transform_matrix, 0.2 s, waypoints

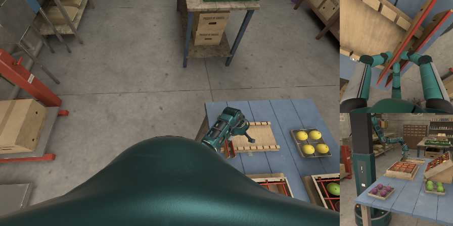R 388 -335 59, 0 0 -100, -3 100 0, 23, tips 0 -20 153, 17 10 153, -17 10 152. Base. Camera 94 -1 868, 47 -1 -88, -1 -100 0
matrix: -1.000 -0.029 0.000 0.388 -0.029 1.000 0.000 -0.335 0.000 0.000 -1.000 0.059; gripper: 0.023; thumb: 0.000 -0.020 0.153; index: 0.017 0.010 0.153; middle: -0.017 0.010 0.152
base: 0.000 0.000 0.000

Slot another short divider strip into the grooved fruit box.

matrix: -1.000 -0.029 0.000 0.387 -0.029 1.000 0.000 -0.335 0.000 0.000 -1.000 0.059; gripper: 0.013; thumb: 0.000 -0.014 0.153; index: 0.012 0.007 0.153; middle: -0.013 0.008 0.152
